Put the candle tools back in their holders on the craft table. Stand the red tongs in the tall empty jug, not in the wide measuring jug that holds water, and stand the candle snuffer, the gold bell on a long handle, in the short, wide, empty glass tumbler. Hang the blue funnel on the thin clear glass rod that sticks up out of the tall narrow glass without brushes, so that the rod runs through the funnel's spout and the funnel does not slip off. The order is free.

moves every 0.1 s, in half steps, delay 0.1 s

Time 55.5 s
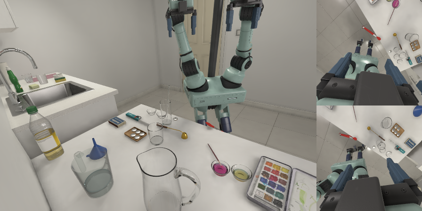C526 R526504439500600500400500496095e527479506 L586505426500600500400500496094e621485480

hold
R506516497
R515540490
R527572483
R536598478500500500462
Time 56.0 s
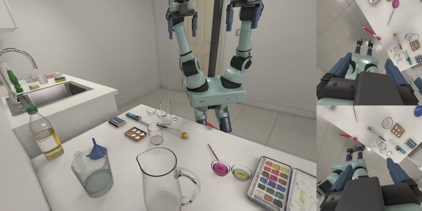C526 R527508438500600500400500496095e527479507 L586505426500600500400500496094e621485480

R543616478
R548624478503498499500
R548628482508494497500
R550630486519488494500
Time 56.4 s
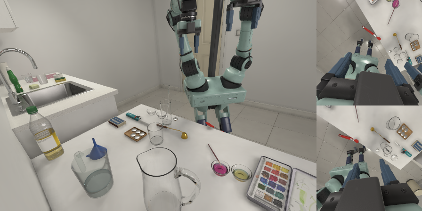C526 R534527434500600501400500496057e528479508 L586505426500600500400500496094e621485480

R551632493527484492500
R552632496531480492500
R555630499532478490500
R555630502531476489500
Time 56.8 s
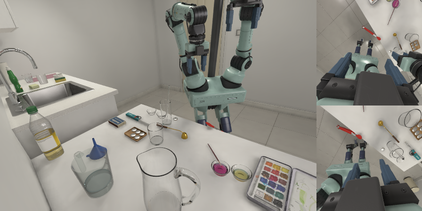C526 R542548433503599516401505487057e525481498 L586505426500600500400500496094e621485480

R558628506532472487500
R559626508530470486500
R565620509530466486500
R570614509527464487500
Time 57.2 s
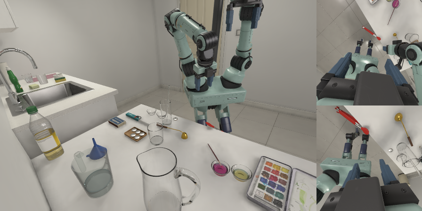C526 R552569434506594534405515474057e522486481 L586505426500600500400500496094e621485480

R579608508523460487500
R586602504518458487500
R596596498514456487500e530580391
R602590490508456489500
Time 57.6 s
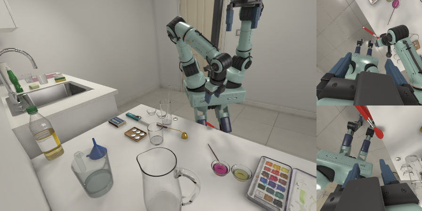C526 R565587435503588547414526456057e524497462 L586505426500600500400500496094e621485480

R606586483502458492500
R607584477497460496500
R606586470492462498500
R603590466488462501500
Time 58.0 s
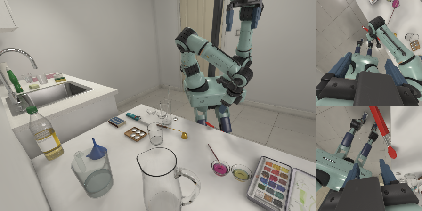C526 R582601432495587549428531437057e533510446 L586505426500600500400500496094e621485480

R597594461486464502500
R591598460484464505500
R581606457480464508500
R571614456478464511500
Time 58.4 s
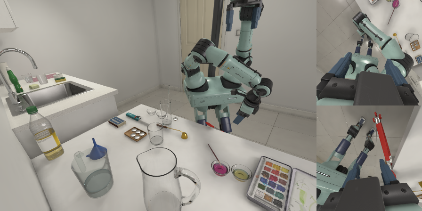C526 R598616426484590540443525422057e550523436 L586505426500600500400500496094e621485480

R551618454476464512500
R529616457475464514500
R505604464475468514500e562562498
R487588473477474513500
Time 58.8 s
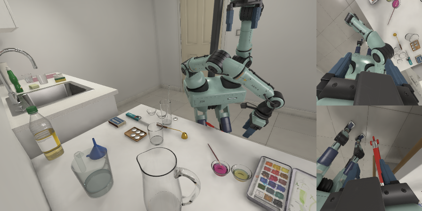C526 R606635419471593524459510409057e567536434 L586505426500600500400500496094e621485480

R482562482484482510500
R488534489
R494512495495496502500
hold
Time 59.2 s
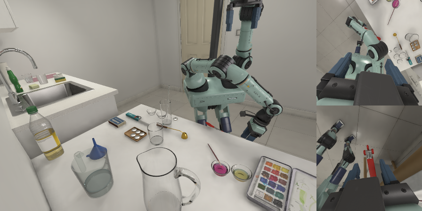C526 R604645417464592513468501405057e573543434 L586505426500600500400500496094e621485480

R498500499
hold
R497506501500500500492
R489526503
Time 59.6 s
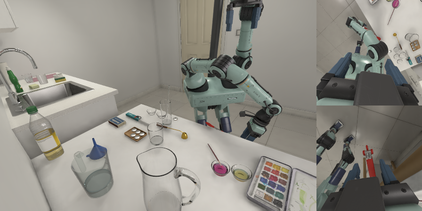C526 R604645416464593512468500405056e573543434 L586505426500600500400500496094e621485480

R479546505
R475558505
R477556506
R487538504
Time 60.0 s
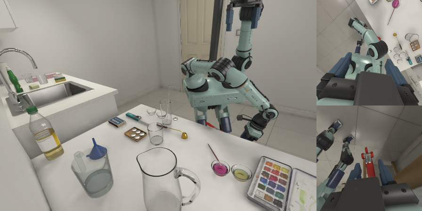C526 R601652417464593512468500405049e573546433 L586505426500600500400500496094e621485480

hold
R497506501
R498502499500500500480
hold
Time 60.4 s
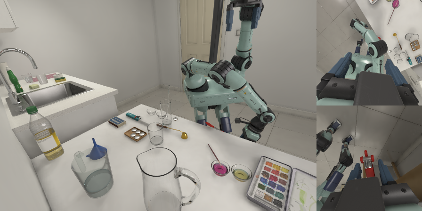C526 R600656417464593512468500405049e573549433 L586505426500600500400500496094e621485480

R500500500
hold
R500500500500500500472
hold
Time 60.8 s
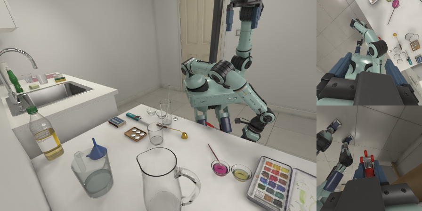C526 R600656417464593512468500405022e573549433 L586505426500600500400500496094e621485480

R500500500
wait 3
R509502509
R519502519
R531506532
R542506540
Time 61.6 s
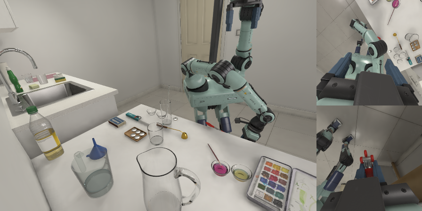C526 R601656419464593512469500405023e573549433 L586505426500600500400500496094e621485480

R548504546
R547494547
R542472545
R532448535
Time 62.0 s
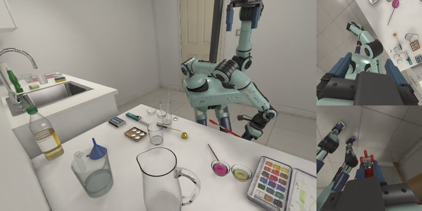C526 R608656426464593512468500405022e578549435 L586505426500600500400500496094e621485480

R521430520
R510426512e489452503
R504432505
R501442503
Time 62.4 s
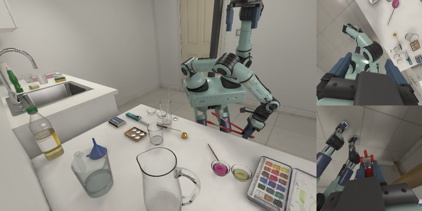C526 R611646430464593511468500405022e579542436 L586505426500600500400500496094e621485480

R500462500
hold
hold
hold
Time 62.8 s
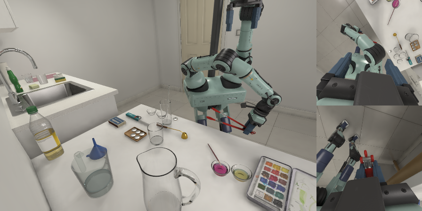C526 R612640430464593512468500405022e577537437 L586505426500600500400500496094e621485480

hold
R492480489
R483458477
R467432456
R453418439500502500500
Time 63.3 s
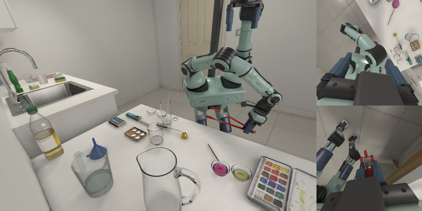C526 R610636428465593512468500405022e576535437 L586505426500600500400500496094e621485480

R446412427495508493500
R445412419490516484500
R444412417485522476500
R443408414481526472500
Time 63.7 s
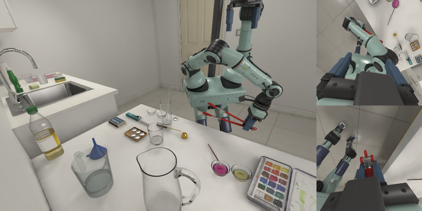C526 R602622416470595510463499407022e566526437 L586505426500600500400500496094e621485480

R443406414479528471500
R442404413478530473500
R441402415480530474500e413452533
R441400415479530475500
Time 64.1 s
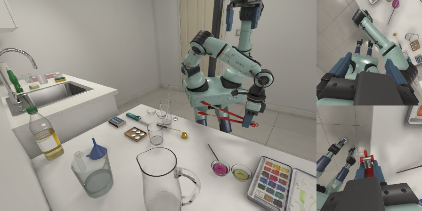C526 R593607402488599502448496414022e550515441 L586505426500600500400500496094e621485480

R440398417476530476500
R439398418475530478500
R437396422474530480500
R436394424474530480500
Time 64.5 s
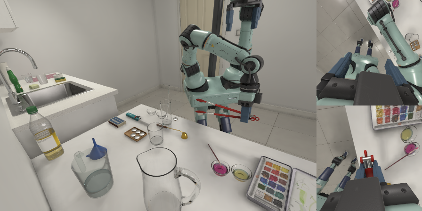C526 R583591388501600490434493425022e538508447 L586505426500600500400500496094e621485480

R432394426473530482500
R430392427473530482500
R429392429473530483500
R426392430470530484500
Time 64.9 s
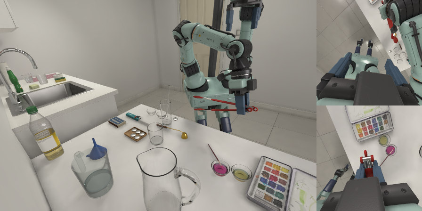C526 R572573376509596475421491439022e531502453 L586505426500600500400500496094e621485480

R422394432469530486500
R419394435469530486500
R414396435468530488500
R412398436467528490500
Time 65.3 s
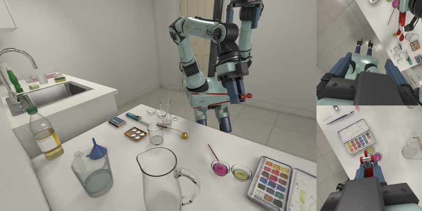C526 R560556365512589457411490455022e527498459 L586505426500600500400500496094e621485480

R406400437467528490500
R404402438465526489500
R399404438464526490500
R396408436463526492500
